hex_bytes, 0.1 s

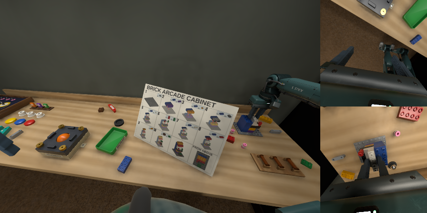R 518 402 451, 0 100 0, -99 0 15, 23. L -435 252 147, 1 100 1, 99 -1 14, 110. Base. Camera 1355, 0 59 80, 100 0 0

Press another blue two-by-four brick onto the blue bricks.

80B7F77998037FC7D6BBA800800800800800800000800800800
